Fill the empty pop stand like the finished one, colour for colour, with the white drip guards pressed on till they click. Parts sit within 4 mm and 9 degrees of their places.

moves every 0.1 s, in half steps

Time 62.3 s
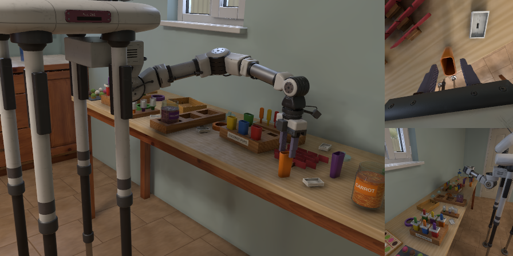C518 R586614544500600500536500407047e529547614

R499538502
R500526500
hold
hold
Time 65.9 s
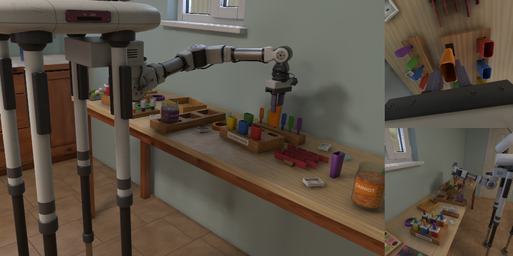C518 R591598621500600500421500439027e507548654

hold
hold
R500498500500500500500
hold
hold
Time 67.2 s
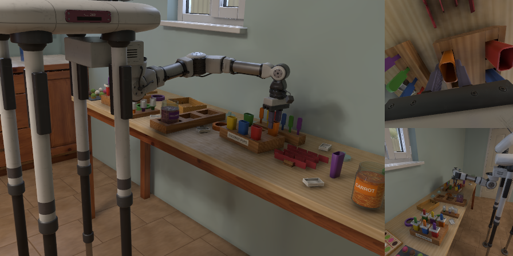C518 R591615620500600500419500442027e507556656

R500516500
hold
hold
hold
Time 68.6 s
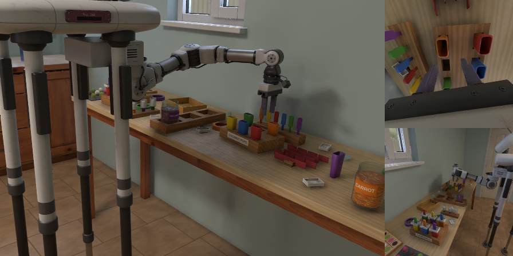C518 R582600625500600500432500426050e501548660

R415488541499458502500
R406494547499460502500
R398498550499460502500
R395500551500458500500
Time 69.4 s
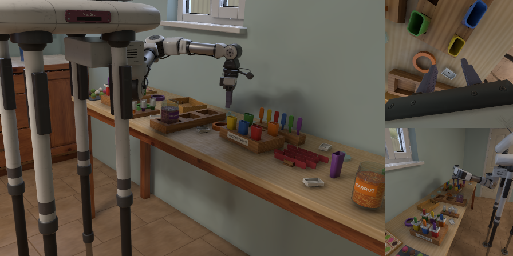C518 R542598645500600500483500401050e460542678

R400508549499460502500e389500513
R409516545502460501500e397500505
R422530537502458501500e412506502
R436546531499458502500e431512500
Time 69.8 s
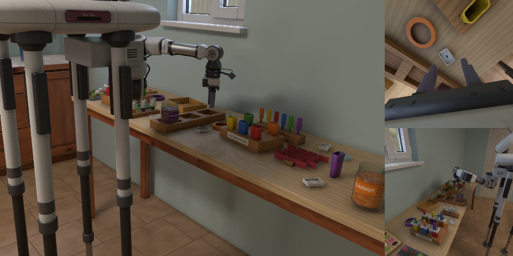C518 R525602654500600500512500401050e439542679

R453566524499460502500
R468578515500462500500
R481576506500468500500
R492566503500474500500
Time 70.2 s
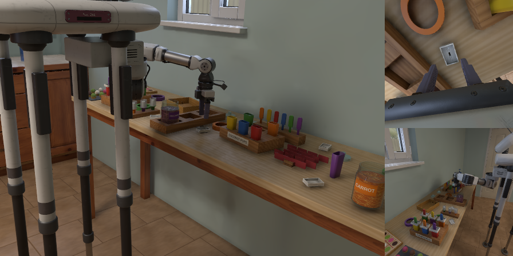C518 R519617657500600500536500407050e431547680

R497540501502484501500
hold
R500500500500500500500
hold
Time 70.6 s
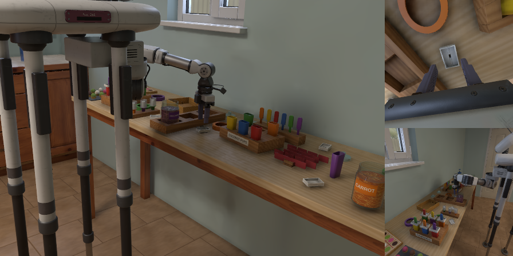C518 R519621657500600500541500409050e432548680

hold
R501518498500498500500
R502536496500494500500
R502548496
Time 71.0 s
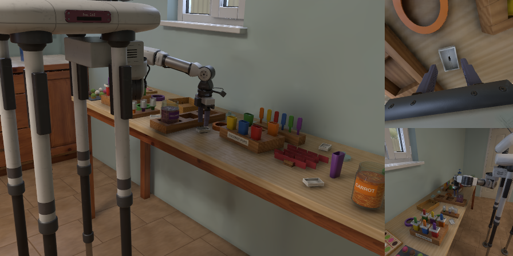C518 R519625656500600500543500410050e433550681

R501548498
R500540500
R500532500
R500518500
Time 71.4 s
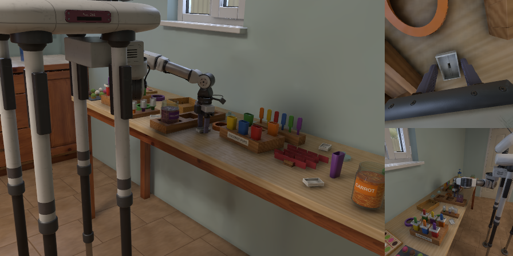C518 R519633656500600500543500410050e434554682

hold
hold
R500498500500500500478
R500500500
hold
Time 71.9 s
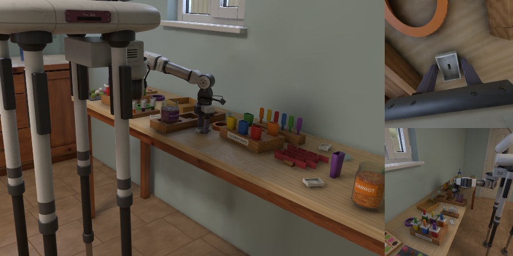C518 R519633656500600500543500410050e434554682

hold
hold
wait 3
R500472500500504500500
R500442500500512500500
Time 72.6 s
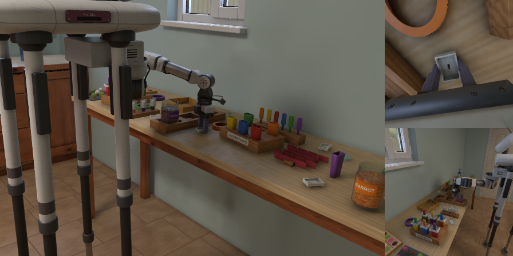C518 R519632656500600500543500409037e434553682

R502422501500524500500
R503422499500534500500
R502422501500538500500
R502422501500540500500
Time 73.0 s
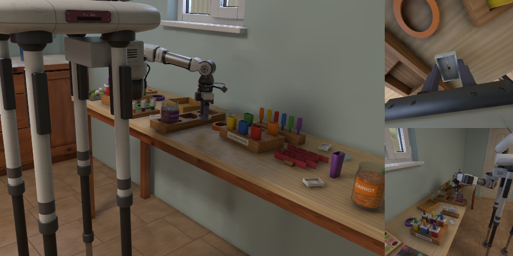C518 R519616656500600500523500403037e432546680

R504426497499540502500
R509432495499540502500
R515440492500540500500
R521446488500540500500
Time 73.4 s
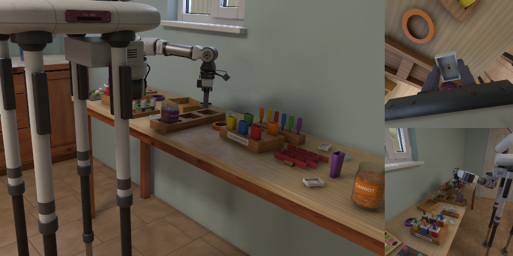C518 R520603655499600500498500400037e433542679

R527454482500540500500
R535460479498540499500
R543470472498540499500
R550478466500540500500
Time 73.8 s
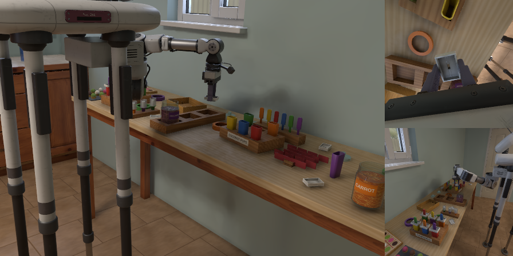C518 R527593651500600500467500406037e441541679

R556488463500540500500
R561496461500540500500
R558504464500540500500
R552508466500540500500
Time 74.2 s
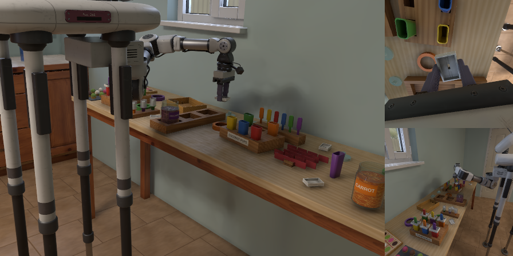C518 R539592643499600500442500419037e455541678

R549514468500540500500
R545522471500538500500
R533532478500534500500
R520534486498526499500
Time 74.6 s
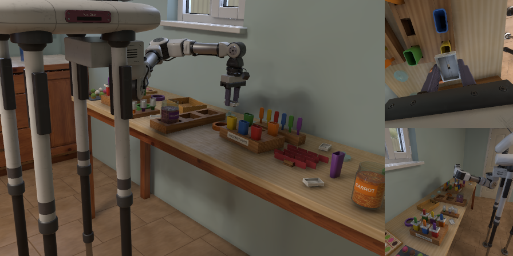C518 R547595638499600500424499435037e466545677

R507524495
R501508498500506500500
R500500500
hold
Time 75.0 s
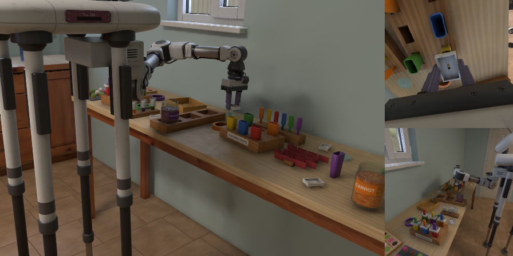C518 R548599636499600500418499442037e468547677

hold
R503522504500498500500
R505540504
R503546504
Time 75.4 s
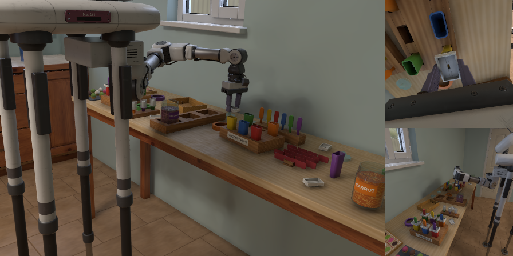C518 R549603637499600500419499441037e468549678

R502536501
R499530502
R500526500
R500524500
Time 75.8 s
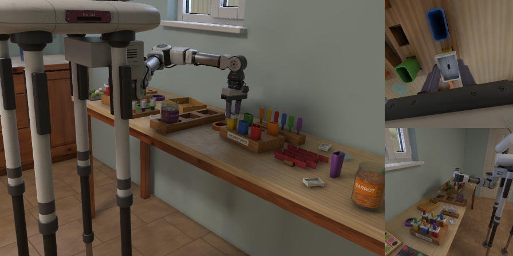C518 R549609637499600500419500441037e468551678

R500528500
R500530500
R501522503
R499498502
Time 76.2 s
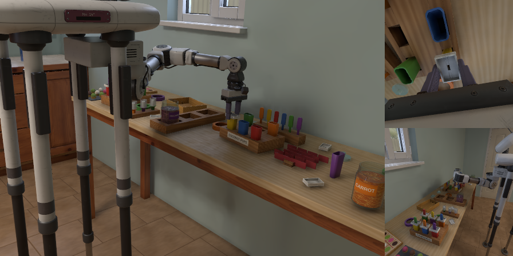C518 R549610637500600500419500441038e468552678

R500472500
R500452500
R500444500
R500464500
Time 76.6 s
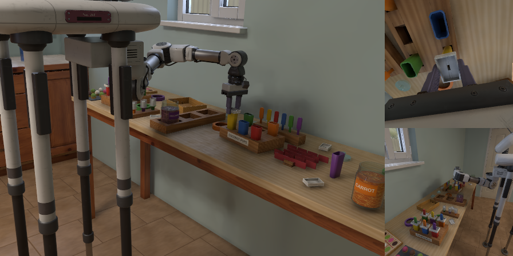C518 R549604637499600500419499442037e468548678

hold
hold
R500500500
hold
R500512500
